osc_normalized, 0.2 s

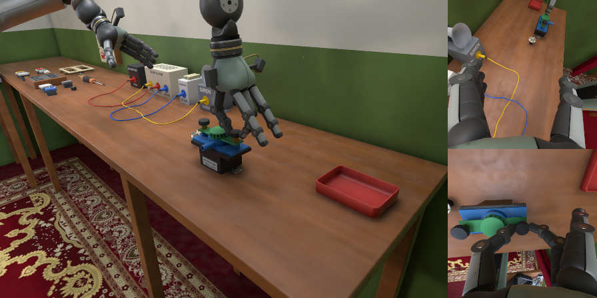R 526 -148 100, 3 -9 -100, 20 -98 10, 19, tips 0 -20 144, 23 87 141, 0 17 146, -23 87 141. L 486 319 190, 24 -77 -59, -93 -37 10, 126, tips 0 76 145, 23 -74 147, 0 -74 147, -23 -74 147. Base. Camera 198 -604 335, 49 75 -44, 82 -56 -5

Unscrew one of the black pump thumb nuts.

[-0.006, 0.000, 0.000, -0.003, 0.001, 0.602, 0.93, 0.000, -0.023, 0.014, 0.000, 0.000, 0.000, 0.000, 0.043, 0.025, 0.000, 0.000, 0.000, 0.000, 0.000, 0.000, 0.000, 0.000, 0.000, -1.00, 0.000, 0.000, 0.000, 0.000, 0.000, 0.000, 0.000, 0.000, 0.000, 0.000, 0.000, 0.000, 0.000, 0.000, 0.000]
